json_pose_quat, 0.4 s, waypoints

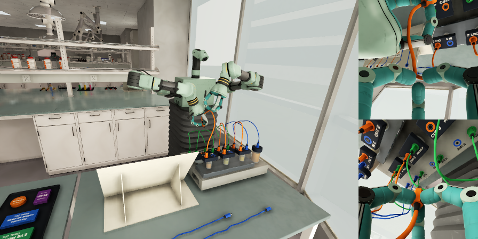R 400 -127 290, 4 47 -88, -99 -10 -10, 8, tips 0 -12 131, 10 6 131, -10 6 131. L 478 -138 398, 7 -42 -90, -15 89 -43, 10, tips 0 15 132, 11 -6 131, -10 -6 130. Base. Camera 1240 -648 658, -87 37 -33, 38 92 4
{"right": {"position": [0.400, -0.127, 0.290], "rotation": [0.194, -0.726, 0.644, 0.143], "gripper": 0.008, "thumb": [0.000, -0.012, 0.131], "index": [0.010, 0.006, 0.131], "middle": [-0.010, 0.006, 0.131]}, "left": {"position": [0.478, -0.138, 0.398], "rotation": [0.018, -0.080, 0.972, -0.220], "gripper": 0.010, "thumb": [0.000, 0.015, 0.132], "index": [0.011, -0.006, 0.131], "middle": [-0.010, -0.006, 0.130]}, "base": [0.000, 0.000, 0.000]}

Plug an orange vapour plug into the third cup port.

{"right": {"position": [0.401, -0.127, 0.290], "rotation": [0.195, -0.726, 0.644, 0.143], "gripper": 0.000, "thumb": [0.000, -0.001, 0.124], "index": [-0.008, -0.004, 0.115], "middle": [0.010, -0.004, 0.113]}, "left": {"position": [0.478, -0.138, 0.397], "rotation": [0.018, -0.080, 0.972, -0.219], "gripper": 0.033, "thumb": [0.000, 0.024, 0.133], "index": [0.021, -0.012, 0.132], "middle": [-0.022, -0.013, 0.132]}}
